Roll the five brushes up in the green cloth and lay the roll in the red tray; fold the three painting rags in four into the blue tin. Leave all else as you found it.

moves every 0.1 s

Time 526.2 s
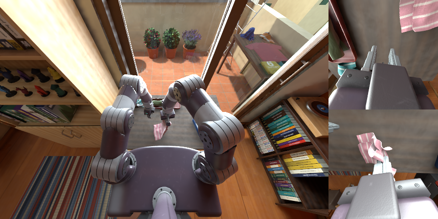C557 R506689347498600500598502521005e522570317 L471708369500600500475500403034e467588339 E500557

R499482498
R499483499
R500488499
R500493500
hold
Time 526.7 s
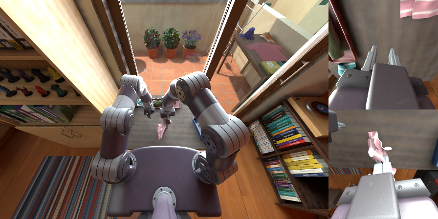C557 R505682347498600500598502521005e524566314 L471708369500600500475500403034e467588339 E500557

R500499499
hold
hold
hold
R504492499
R508484499
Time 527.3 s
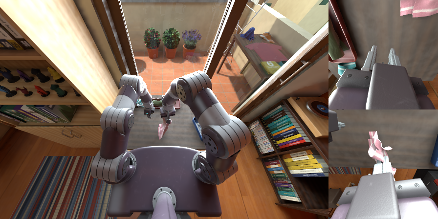C557 R506680347498600500598502521005e524565314 L471708369500600500475500403034e467588339 E500557

R509481499500499499500
R509482499
R509482499
R509481499500500499500
R510482499500499499500
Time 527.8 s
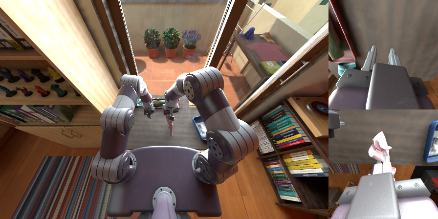C557 R511670347499600500597501522005e529558310 L471708369500600500475500403034e467588339 E500557

R512484499
R515486500
R517489500
R520490500
R521491500
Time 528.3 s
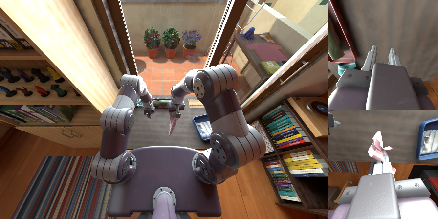C557 R520664348499600500597501523005e534553306 L471708369500600500475500403034e467588339 E500557

R522492500
R522492500
R522491500
R521491499
R521491500
